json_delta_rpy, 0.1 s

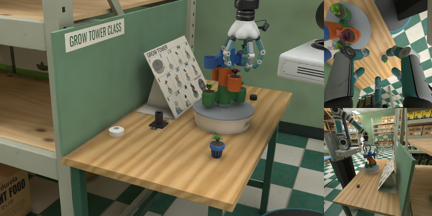R 289 223 299, 0 0 -100, -28 96 0, 76, tips 0 -46 147, 43 -14 147, 27 37 147, -27 37 147, -43 -14 147. Base. Camera -319 1426 655, 58 -73 -37, -78 -62 2

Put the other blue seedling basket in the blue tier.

{"base": {"forward": -6.4, "left": 22.1, "turn_left": 0.0}}
